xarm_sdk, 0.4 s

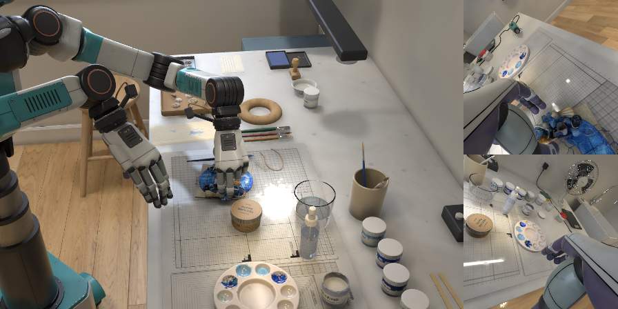R 550 65 184, 0 0 -100, 100 0 0, 93, tips 15 -10 122, 21 103 119, 4 105 123, -13 105 119, -28 101 98. L 565 292 45, -4 8 -100, -70 71 9, 54, tips 14 -12 122, 24 -80 123, 7 -82 123, -7 -29 65, -17 -31 57. Camera 1208 -485 885, -50 63 -60, 78 62 0
right.set_servo_cartesian([549.8, 64.7, 183.5, -179.9, 0.0, 90.0])
right.set_gripper_position(850)
right.move_thumb(14.8, -9.7, 122.0)
right.move_index(21.3, 103.4, 119.1)
right.move_middle(3.9, 105.1, 122.9)
right.move_ring(-12.6, 105.4, 119.5)
right.move_little(-28.4, 101.5, 98.4)
left.set_servo_cartesian([564.9, 291.6, 45.1, 175.0, 1.5, -135.8])
left.set_gripper_position(493)
left.move_thumb(14.4, -12.2, 122.2)
left.move_index(24.3, -80.2, 122.7)
left.move_middle(6.7, -82.1, 123.4)
left.move_ring(-7.4, -29.0, 64.9)
left.move_little(-16.7, -30.5, 56.9)

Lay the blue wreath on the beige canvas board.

right.set_servo_cartesian([550.3, 64.9, 183.9, -179.9, 0.0, 90.0])
left.set_servo_cartesian([550.7, 284.3, 109.6, 174.9, 1.4, -135.8])
left.set_gripper_position(577)
left.move_thumb(15.3, -8.8, 122.2)
left.move_index(24.3, -87.0, 122.7)
left.move_middle(6.7, -86.9, 123.4)
left.move_ring(-8.3, -29.9, 74.7)
left.move_little(-17.4, -31.4, 66.4)
